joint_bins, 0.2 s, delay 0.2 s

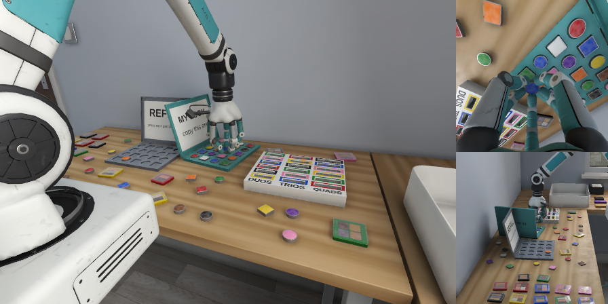R joints 7 26 107 0 47 15, 571 -63 60, 1 0 -100, 93 -37 1, 24, tips 0 -20 146, 19 -6 146, 12 16 146, -12 16 146, -19 -6 146. Torso joints 531. Base. Camera -74 -318 333, 86 33 -38, 34 -94 -4

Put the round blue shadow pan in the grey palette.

108 119 143 129 123 139 14 128 128 128 128 128 128 128 128 128 128 128 128 128 128 128 128 128 128 128
